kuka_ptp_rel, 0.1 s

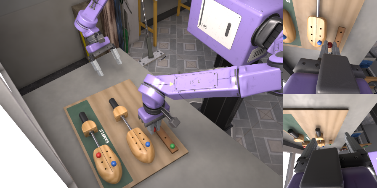R joints 112 44 55 84 -15 -76 118, 544 -166 139, -13 54 -83, -97 -23 1, 94. L joints 116 33 52 92 -44 -81 -20, 540 177 106, -1 1 -100, -100 0 1, 16. Torso joints 722. Base. Camera 787 528 792, -32 -57 -76, -86 52 -2

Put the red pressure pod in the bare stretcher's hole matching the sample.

R: PTP_REL {A1 0.09, A2 0.07, A3 -0.02, A4 0.14, A5 -0.05, A6 0.03, A7 0.05}
L: PTP_REL {A1 -1.92, A2 -2.52, A3 0.78, A4 -4.72, A5 0.82, A6 -0.87, A7 -1.24}
L: GRIP(0.3)
